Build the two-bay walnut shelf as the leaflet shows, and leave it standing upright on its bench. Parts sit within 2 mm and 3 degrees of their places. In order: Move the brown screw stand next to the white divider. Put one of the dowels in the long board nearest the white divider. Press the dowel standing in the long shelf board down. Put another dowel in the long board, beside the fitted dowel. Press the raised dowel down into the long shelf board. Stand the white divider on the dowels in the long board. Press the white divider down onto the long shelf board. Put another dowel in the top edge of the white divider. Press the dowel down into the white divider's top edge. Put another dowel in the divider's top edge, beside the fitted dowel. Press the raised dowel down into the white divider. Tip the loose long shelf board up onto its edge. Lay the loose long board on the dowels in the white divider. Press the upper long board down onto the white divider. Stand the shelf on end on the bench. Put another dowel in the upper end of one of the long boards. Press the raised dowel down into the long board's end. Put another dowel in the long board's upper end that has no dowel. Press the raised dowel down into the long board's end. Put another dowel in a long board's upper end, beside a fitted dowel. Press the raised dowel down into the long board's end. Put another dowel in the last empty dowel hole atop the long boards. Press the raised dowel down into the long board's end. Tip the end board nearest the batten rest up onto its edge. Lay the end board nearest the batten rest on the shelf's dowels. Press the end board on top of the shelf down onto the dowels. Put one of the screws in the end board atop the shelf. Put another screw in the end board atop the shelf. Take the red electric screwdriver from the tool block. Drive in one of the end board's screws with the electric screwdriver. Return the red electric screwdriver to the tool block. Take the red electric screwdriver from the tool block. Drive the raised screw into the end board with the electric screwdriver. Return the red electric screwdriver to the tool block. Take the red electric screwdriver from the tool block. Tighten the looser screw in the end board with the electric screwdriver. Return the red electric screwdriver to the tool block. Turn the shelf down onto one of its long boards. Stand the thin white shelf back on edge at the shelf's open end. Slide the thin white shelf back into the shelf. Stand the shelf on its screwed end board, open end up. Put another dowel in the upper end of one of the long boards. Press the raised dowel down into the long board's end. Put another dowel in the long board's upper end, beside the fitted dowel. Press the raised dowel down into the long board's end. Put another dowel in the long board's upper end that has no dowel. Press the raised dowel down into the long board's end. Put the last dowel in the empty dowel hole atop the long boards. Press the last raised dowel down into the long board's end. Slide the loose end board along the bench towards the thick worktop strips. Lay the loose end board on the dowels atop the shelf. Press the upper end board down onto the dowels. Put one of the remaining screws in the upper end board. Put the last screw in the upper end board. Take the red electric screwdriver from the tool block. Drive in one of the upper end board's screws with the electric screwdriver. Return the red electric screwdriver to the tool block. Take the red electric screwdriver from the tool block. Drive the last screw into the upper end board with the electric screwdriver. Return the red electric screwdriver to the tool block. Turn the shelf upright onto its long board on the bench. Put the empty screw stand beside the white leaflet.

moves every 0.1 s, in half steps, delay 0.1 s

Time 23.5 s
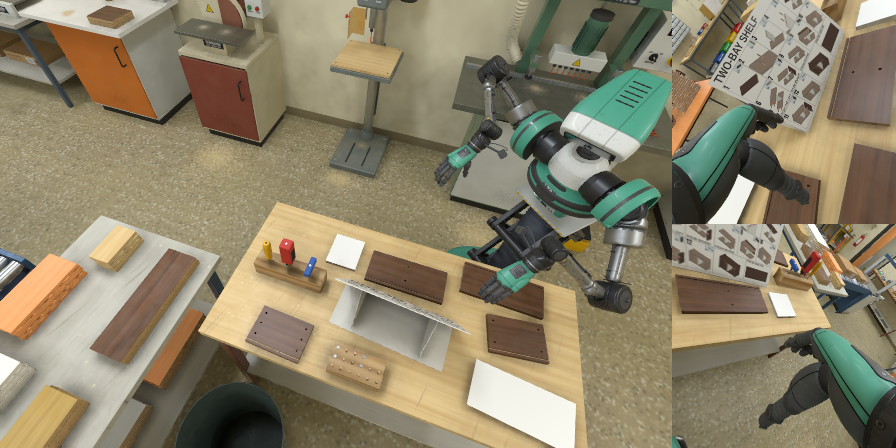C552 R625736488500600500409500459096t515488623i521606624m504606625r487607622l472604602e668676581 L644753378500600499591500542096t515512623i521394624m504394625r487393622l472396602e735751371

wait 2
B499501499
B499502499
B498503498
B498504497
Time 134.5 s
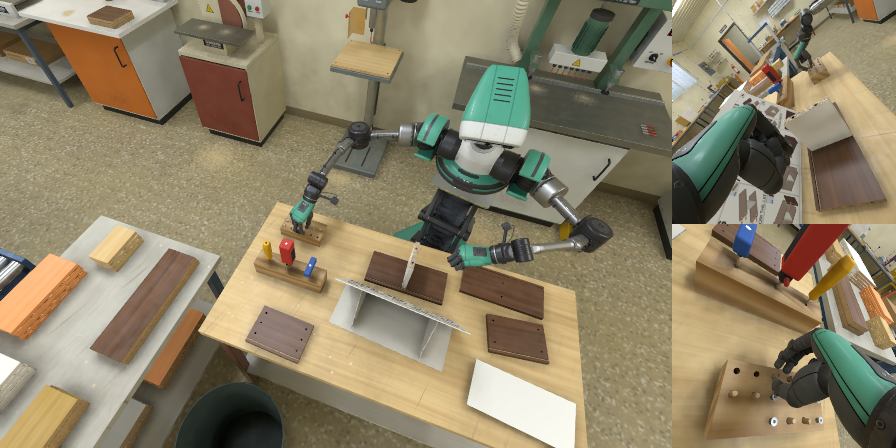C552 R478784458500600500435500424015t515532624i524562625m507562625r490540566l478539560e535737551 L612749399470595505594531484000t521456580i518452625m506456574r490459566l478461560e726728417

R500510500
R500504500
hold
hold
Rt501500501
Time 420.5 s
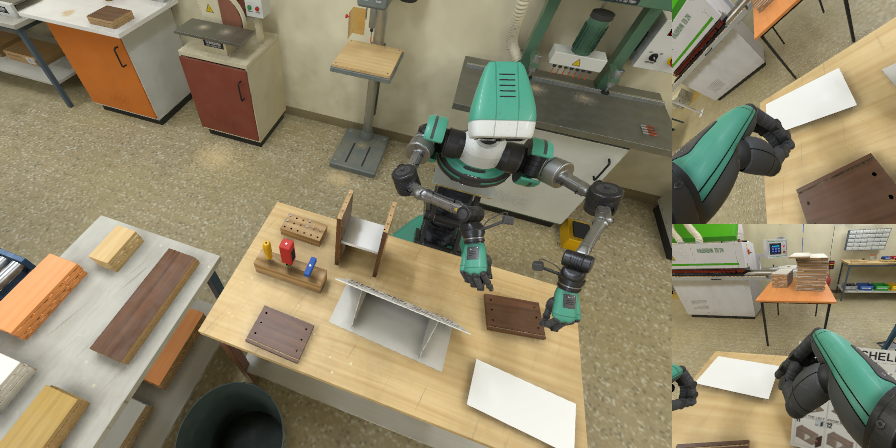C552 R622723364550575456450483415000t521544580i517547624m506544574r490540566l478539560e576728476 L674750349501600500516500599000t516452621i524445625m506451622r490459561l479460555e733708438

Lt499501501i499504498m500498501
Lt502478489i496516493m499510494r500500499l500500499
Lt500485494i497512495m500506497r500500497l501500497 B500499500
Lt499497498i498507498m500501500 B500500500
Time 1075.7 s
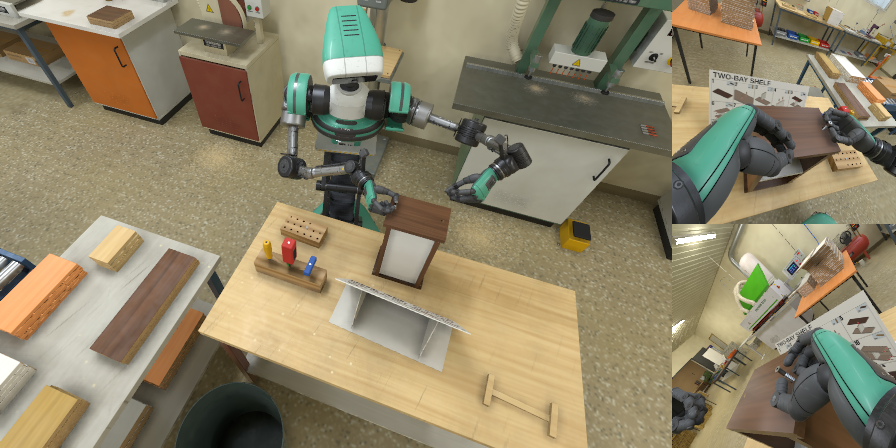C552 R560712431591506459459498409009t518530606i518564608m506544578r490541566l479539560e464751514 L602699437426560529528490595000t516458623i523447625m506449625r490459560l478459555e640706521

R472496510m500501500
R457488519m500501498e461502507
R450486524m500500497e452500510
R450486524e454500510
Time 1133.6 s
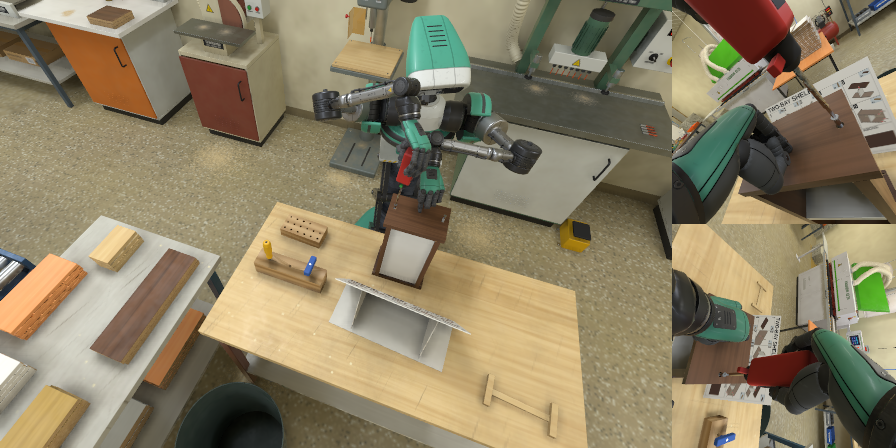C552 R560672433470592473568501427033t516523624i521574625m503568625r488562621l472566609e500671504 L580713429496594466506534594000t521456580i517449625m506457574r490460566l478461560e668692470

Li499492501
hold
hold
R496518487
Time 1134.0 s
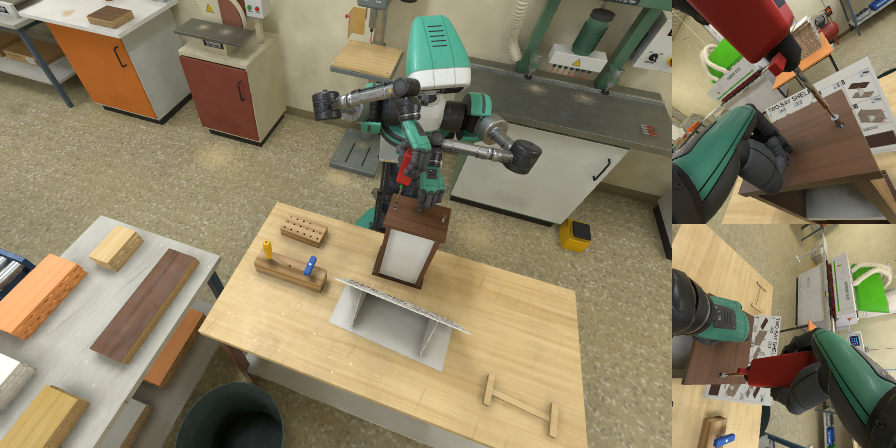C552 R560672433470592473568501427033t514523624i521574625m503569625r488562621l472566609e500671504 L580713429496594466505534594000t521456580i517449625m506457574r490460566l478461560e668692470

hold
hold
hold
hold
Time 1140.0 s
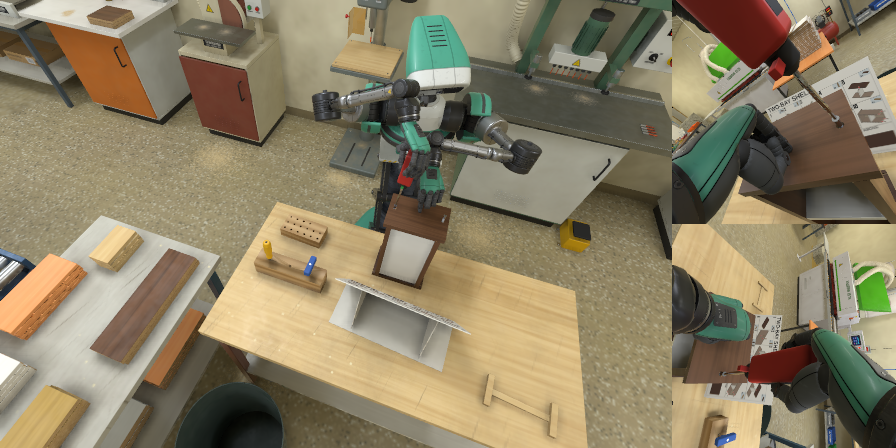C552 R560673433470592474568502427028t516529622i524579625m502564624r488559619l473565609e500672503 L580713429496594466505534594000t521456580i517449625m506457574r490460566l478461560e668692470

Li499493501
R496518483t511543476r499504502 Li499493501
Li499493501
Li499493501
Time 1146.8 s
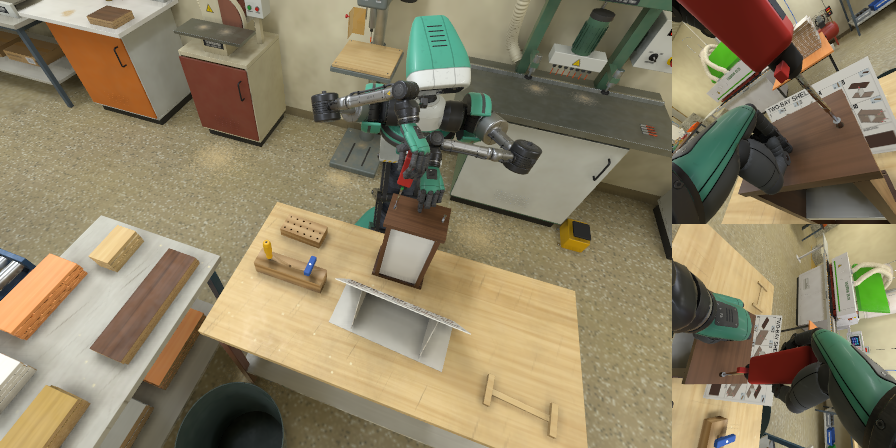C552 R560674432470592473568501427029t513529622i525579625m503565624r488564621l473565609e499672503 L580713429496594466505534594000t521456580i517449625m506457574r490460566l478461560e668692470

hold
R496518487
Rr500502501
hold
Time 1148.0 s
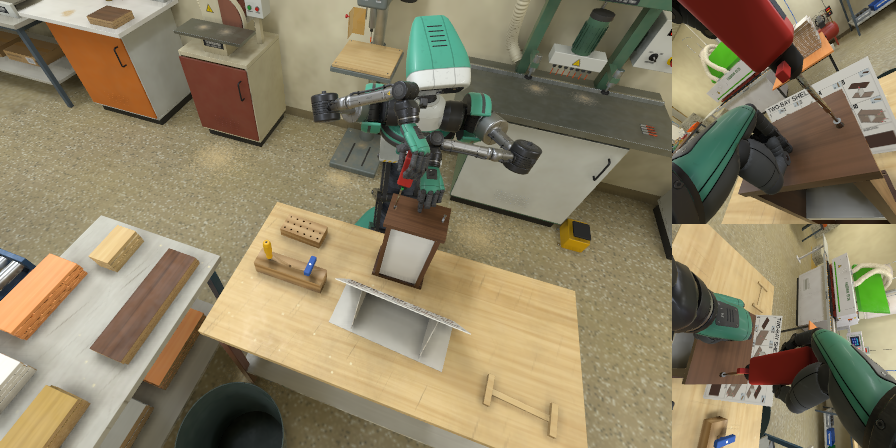C552 R560674432470591473568501427029t513529622i525579625m503565624r488562621l473565609e499672504 L580713429496594466505534594000t521456580i517449625m506457574r490460566l478461560e668692470

hold
hold
hold
hold
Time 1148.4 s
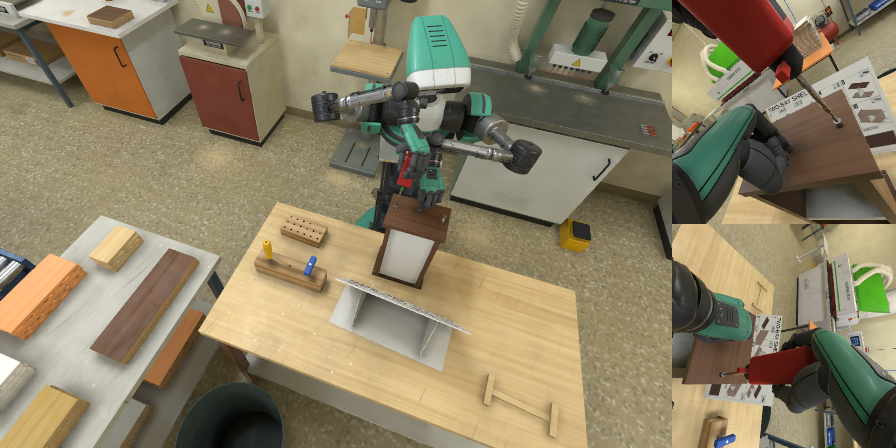C552 R560674432470592473568501427028t514529622i525579625m503565624r488562621l473565609e499672503 L580713429496594466505534594000t521456580i517449625m506457574r490460566l478461560e668692470

hold
hold
hold
hold
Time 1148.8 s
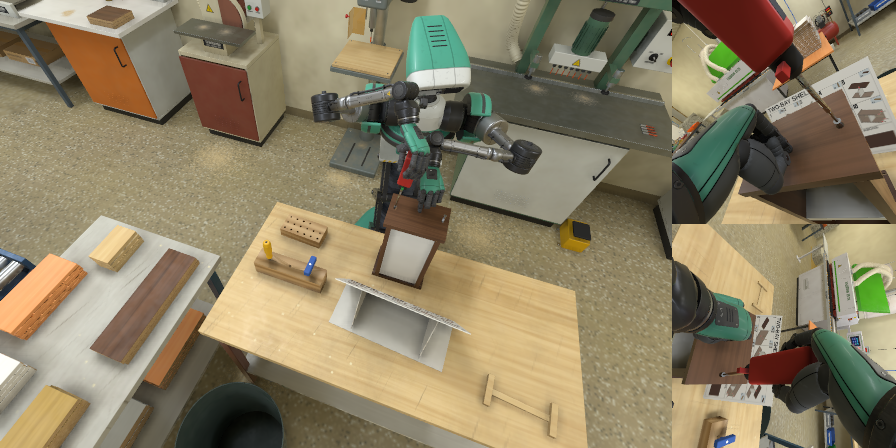C552 R560674432470592473568501427029t514529623i524579625m503565624r488562621l473565609e499672503 L580713429496594466505534594000t521456580i517449625m506457574r490460566l478461560e668692470

hold
hold
hold
hold
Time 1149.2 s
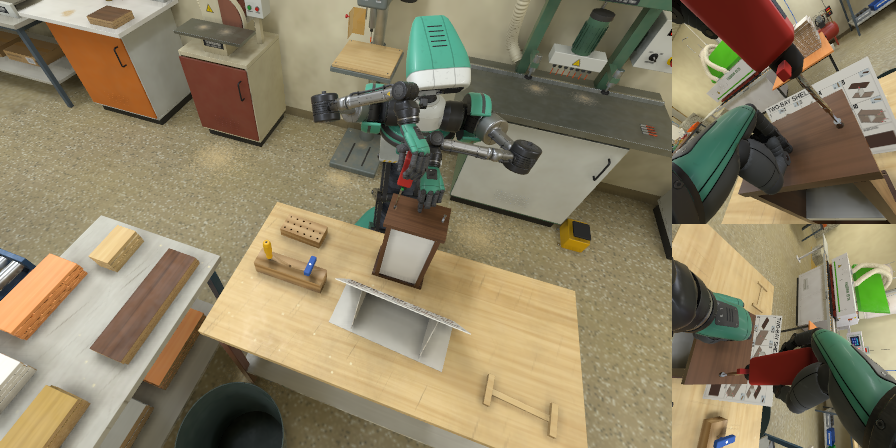C552 R560674432470592473568501427029t512529622i525579625m503565624r488562621l473565609e499673504 L580713429496594466505534594000t521456580i517450625m506457574r490460566l478461560e668692470

hold
hold
hold
hold
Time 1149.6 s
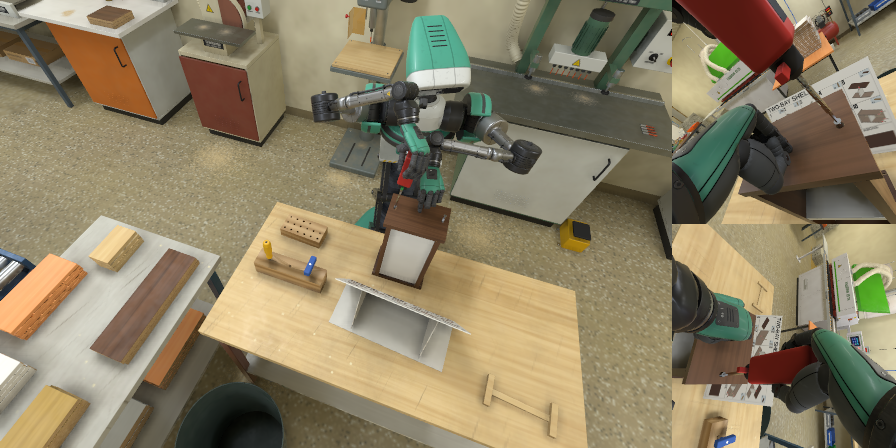C552 R560674432470592473568501427028t515528623i524579625m503564624r488562621l473565609e499672504 L580713429496594466505534594000t521456580i517449625m506457574r490460566l478461560e668692470

hold
R496518485
hold
hold
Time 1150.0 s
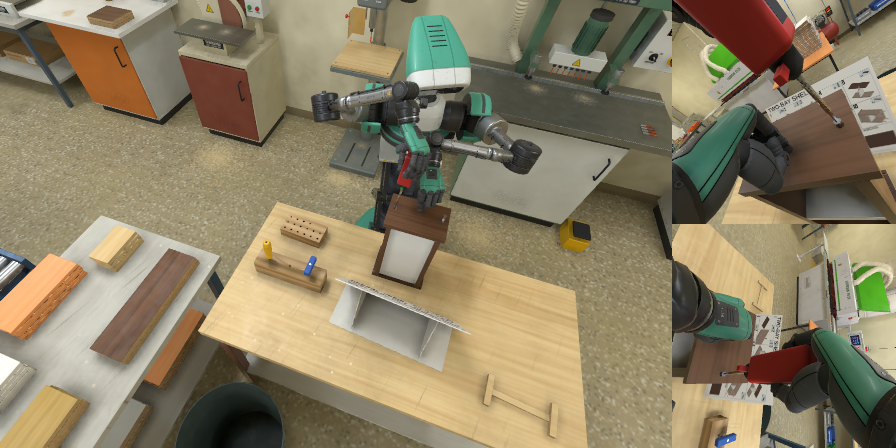C552 R560674433470591473568501427028t515528623i524579625m503564624r488562621l473565609e499672504 L580713429496594466505534594000t521456580i517449625m506457574r490460566l478461560e668692470

hold
hold
hold
hold
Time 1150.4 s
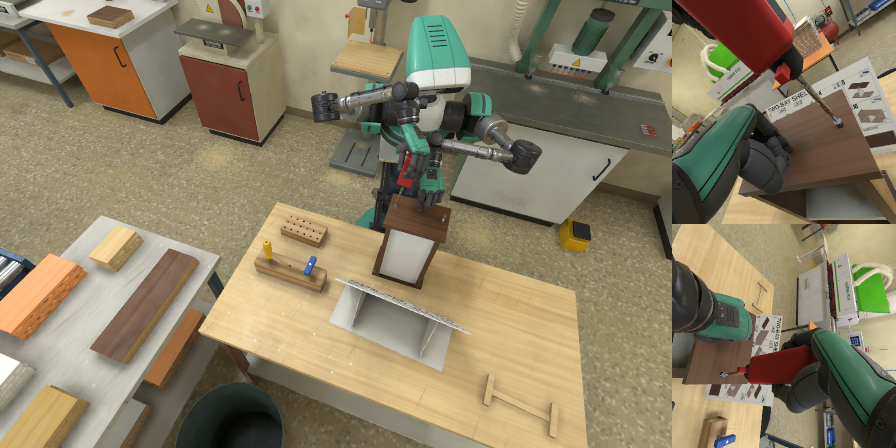C552 R560674432470591473568501427029t514529623i524579625m503565624r488562621l473565609e499672504 L580713429496594466505534594000t521456580i517449625m506457574r490460566l478461560e668692470

hold
hold
hold
hold
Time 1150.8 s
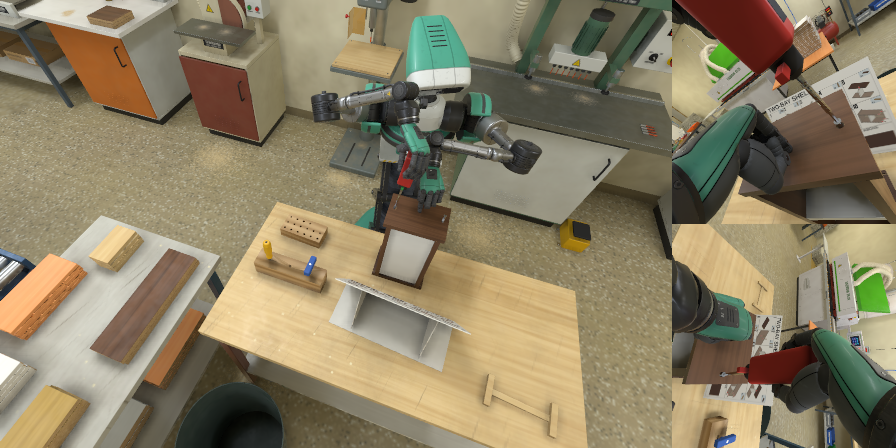C552 R560674432470591473568501427028t514529622i524579625m503565624r488562621l473565609e499672503 L580713429496594466505534594000t521456580i517449625m506457574r490460566l478461560e668692470

hold
hold
Rt513543476m502493497
hold
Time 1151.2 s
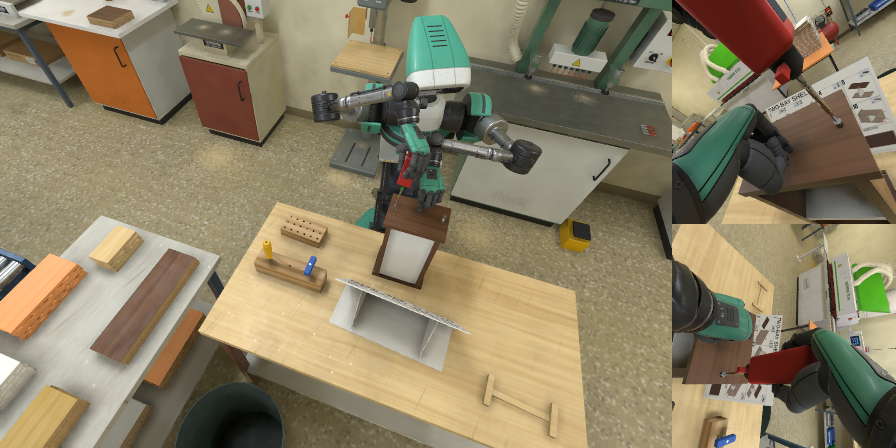C552 R560674432470591473568501427029t514529622i524579625m503565624r488562621l473565609e499672503 L580713429496594466505534594000t521456580i517449625m506457574r490460566l478461560e668692470

R494518485
hold
hold
hold
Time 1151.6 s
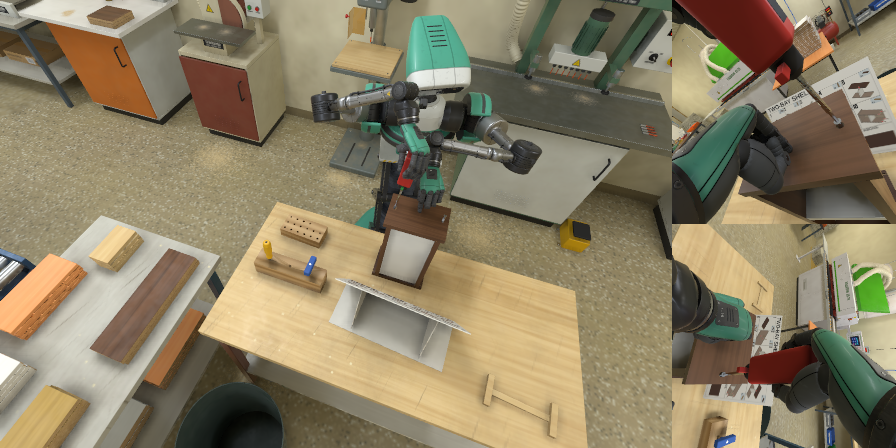C552 R560674432470592473568501427029t515529623i524579625m504565623r488562621l473565609e499673504 L580713429496594466506534594000t521456580i517449625m506457574r490460566l478461560e668692470

hold
hold
hold
hold
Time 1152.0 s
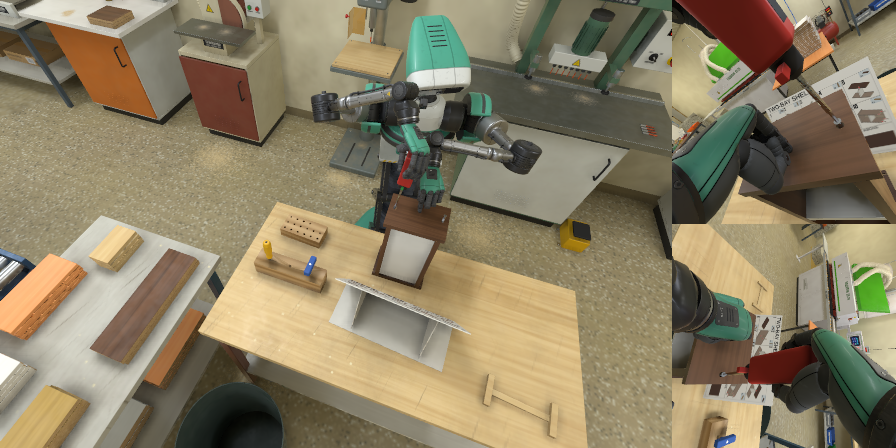C552 R560674432470592473568501427029t514529622i524579625m504565623r488562621l473565609e499673504 L580713429496594466505534594000t521456580i517449625m506457574r490460566l478461560e668692470

hold
hold
hold
hold
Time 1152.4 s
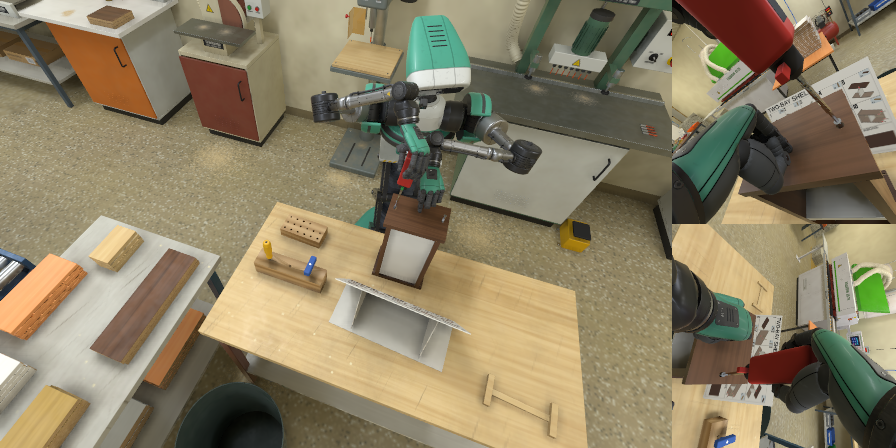C552 R560674432470592473568501427029t514529622i525579625m504565623r488562621l473565609e499673504 L580713429496594466505534594000t521456580i517449625m506457574r490460566l478461560e668692470

hold
hold
hold
R496520485
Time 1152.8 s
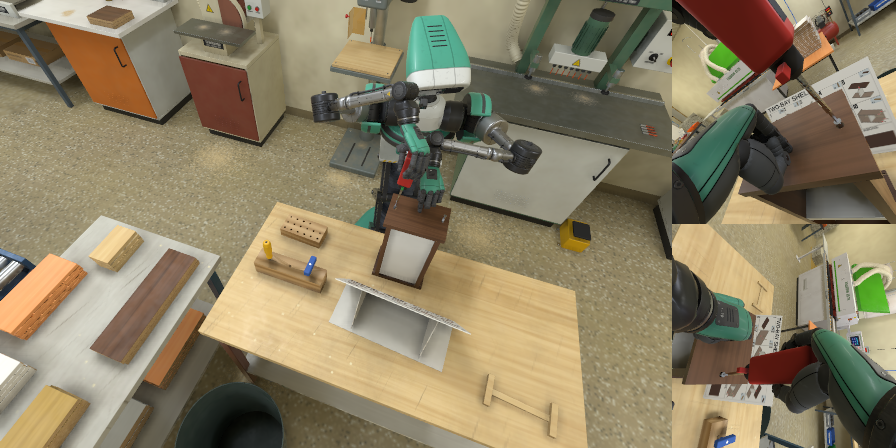C552 R560674432470591473568501427029t514529622i524579625m504565623r488562621l473565609e499673504 L580713429496594466506534594000t521456580i517449625m506457574r490460566l478461560e668692470

hold
hold
hold
hold
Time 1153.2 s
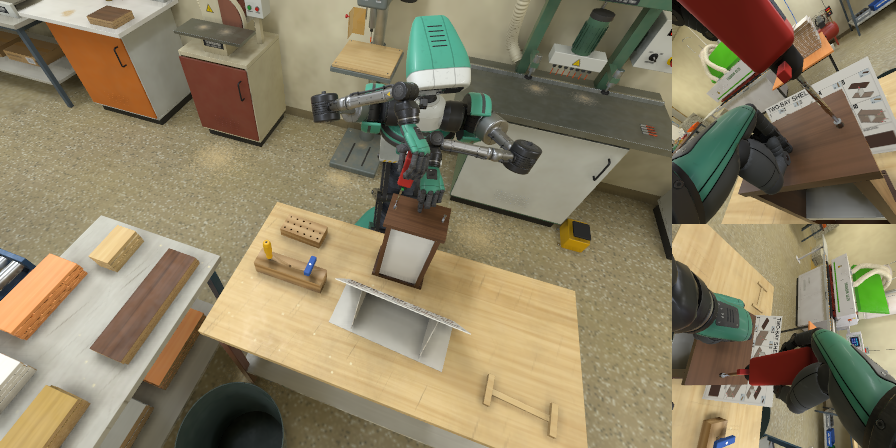C552 R560674432470591473569500427029t511529622i525579625m504566624r488562621l473565609e499673503 L580713429496594466505534594000t521456580i517450625m506457574r490460566l478461560e668692470

hold
R495518489
hold
hold
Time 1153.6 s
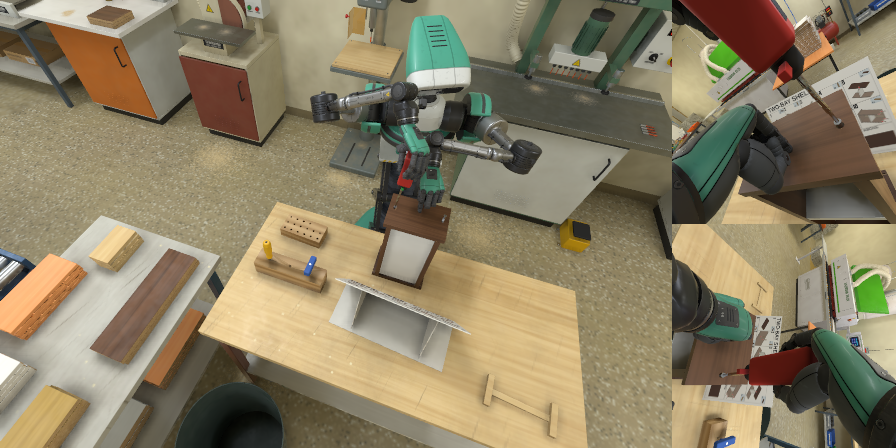C552 R560674432471592473569500427029t512529622i525579625m504565623r488562621l473565609e499673504 L580713429496594466505534594000t521456580i517449625m506457574r490460566l478461560e668692470

hold
hold
hold
hold
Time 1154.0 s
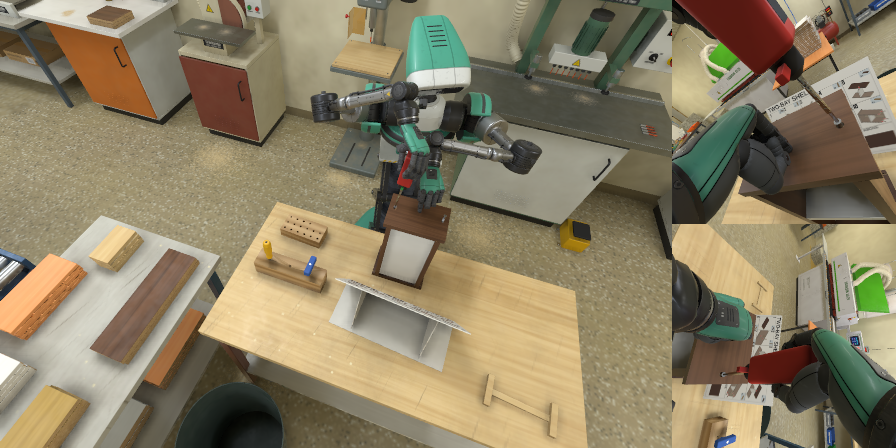C552 R560674432470592473568501427029t514528623i524579625m504564623r488562621l473565609e499673504 L580713429496594466505534594000t521456580i517449625m506457574r490460566l478461560e668692470

hold
hold
hold
hold
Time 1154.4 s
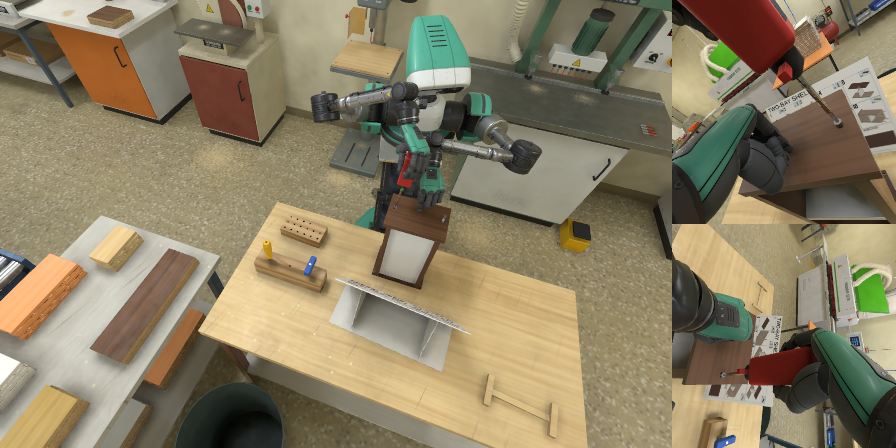C552 R560674432470592473568500427029t513529622i524579625m504565623r488562621l473565609e499673504 L580713429496594466505534594000t521456580i517449625m506457574r490460566l478461560e668692470

hold
R496520485 Li500494501
Rt513544476m502494499
hold
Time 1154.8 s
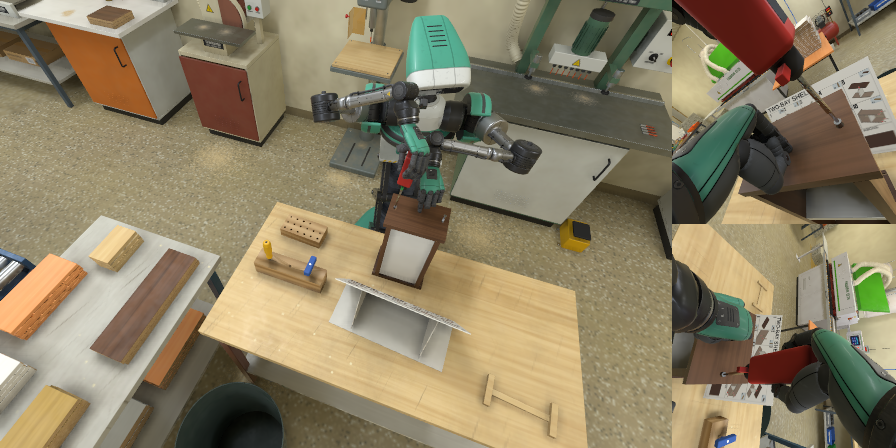C552 R560674432470591473568501427029t513528623i524579625m504565624r488562621l473565609e499673504 L580713429496594466505534594000t521456580i517449625m506457574r490460566l478461560e668692470

Li499494501
Li499494501
hold
hold
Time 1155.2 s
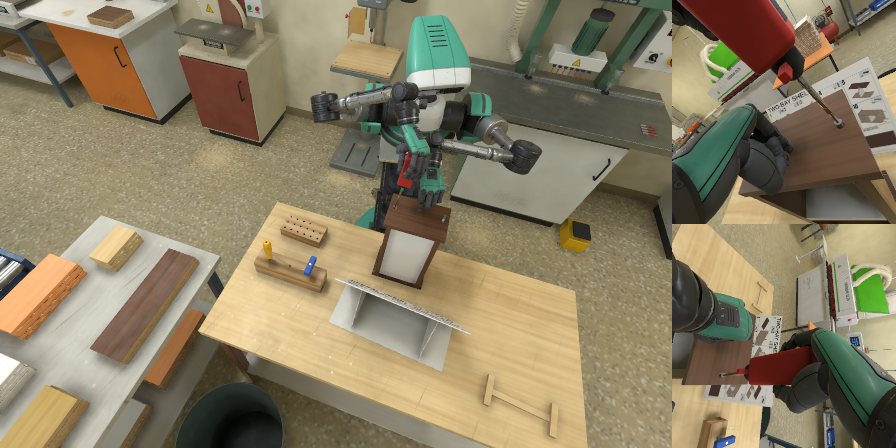C552 R560674432470591473568500427029t512529623i525579625m504565624r488562621l473565609e499673504 L580713429496594466505534594000t521456580i517450625m506457574r490460566l478461560e668692470

hold
hold
hold
Rt517544475m501492497 Li499493501
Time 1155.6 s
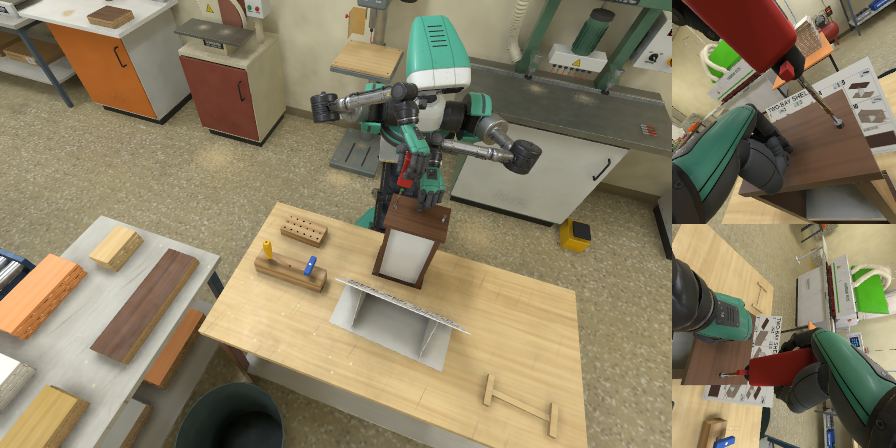C552 R560675432471592472569500427029t511528623i525579625m504566624r488562621l473565609e499673504 L580713429496594466505534594000t521456580i517450625m506457574r490460566l478461560e668692470

Li499493501
Li499493501
hold
hold
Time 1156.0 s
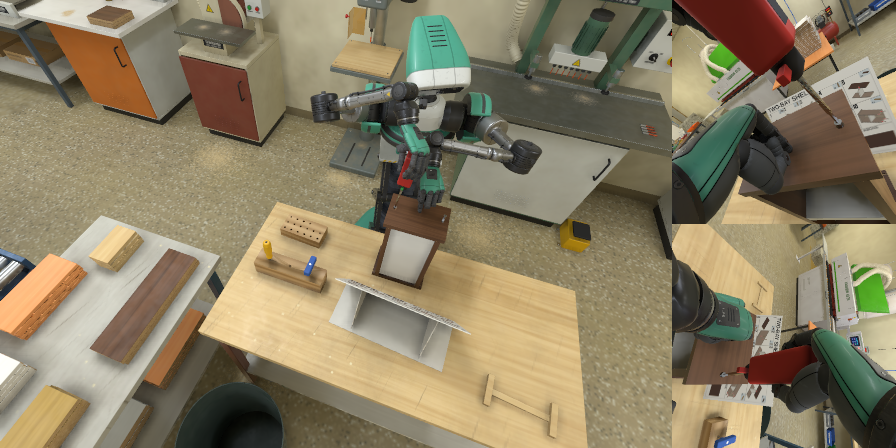C552 R560675432470591473568501427029t515528623i524579625m504564624r488562621l473565609e499673504 L580713429496594466505534594000t521456580i517449625m506457574r490460566l478461560e667692470

hold
hold
R496516485
R496514485
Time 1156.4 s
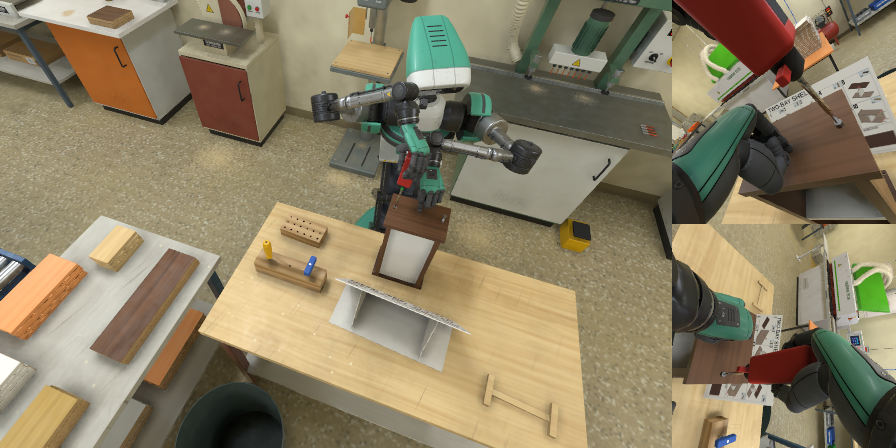C552 R560675432470591473568501427029t514528623i524579625m504564624r488562621l473565609e499673504 L580713429496594466505534594000t521456580i517449625m506457574r490460566l478461560e668692470

R494512485
hold
R496510485
hold
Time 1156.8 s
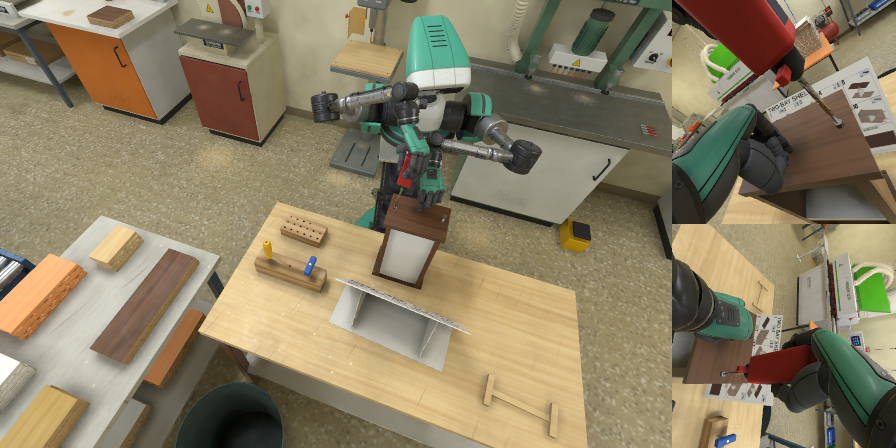C552 R560674432470592474568501427028t516528623i524580625m504564624r488562621l473565609e499673503 L580713429496594466505534594000t521456580i517449625m506457574r490460566l478461560e668692470

hold
hold
hold
Rt511544476m501495498 Li499493501
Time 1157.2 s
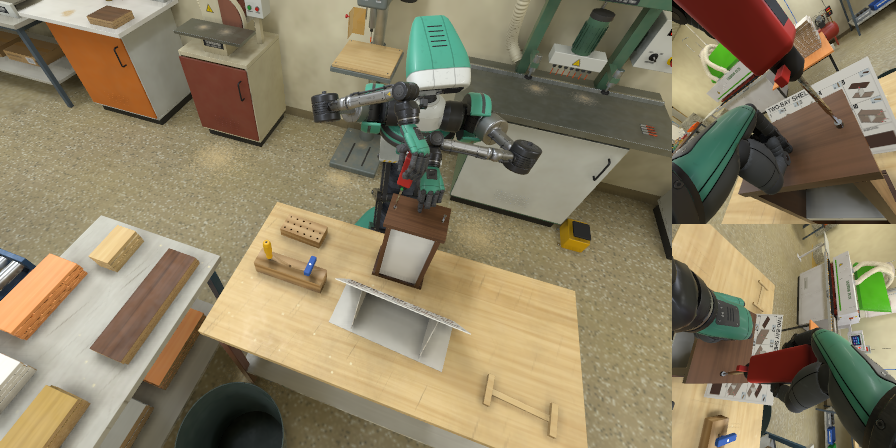C552 R560674432469592474568502427028t516528623i523580625m504564624r488562621l473565609e499672503 L580713429496594466505534594000t521456580i517449625m506457574r490460566l478461560e668692470

R496512487 Li499493501
Li499493501
Li499493501
Li499493501
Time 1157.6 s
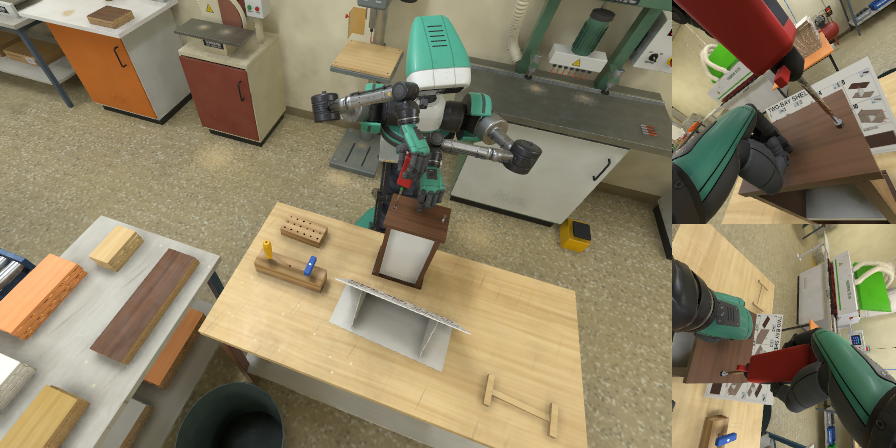C552 R560674432469592474568502426028t517529623i523580625m504564624r488562621l473565609e499672503 L580713429496594466505534594000t521456580i517449625m506457574r490460566l478461560e668692470

Li499493501
Li499493501
Rt509543476 Li499493501
Li499493501
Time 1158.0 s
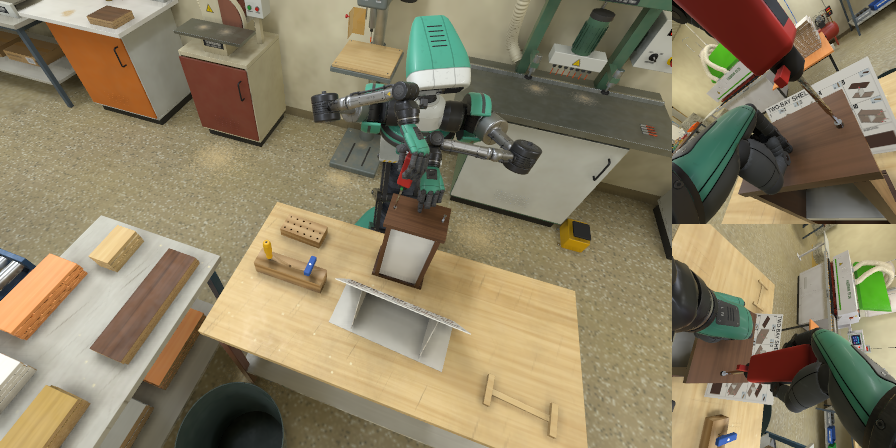C552 R560674432469592474568502426028t517529623i523580625m504564624r488562621l473565609e499672503 L580713429496594466505534594000t521456580i517449625m506457574r490460566l478461560e668692470

Li499493501
Li499493501
Li499493501
Li499493501
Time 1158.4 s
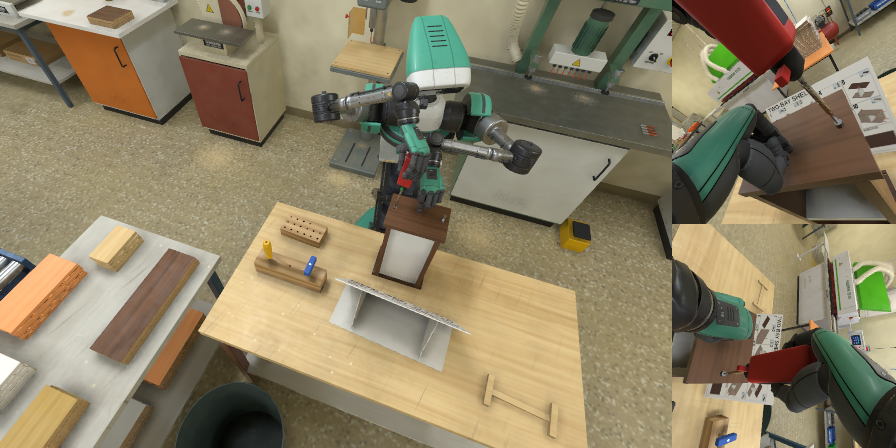C552 R560674432469592474568502426028t515529623i523580625m504564624r488562621l473565609e499672503 L580713429496594466505534594000t521456580i517449625m506457574r490460566l478461560e668692470

Li499493501
Li499493501
Li499493501
Li499493501
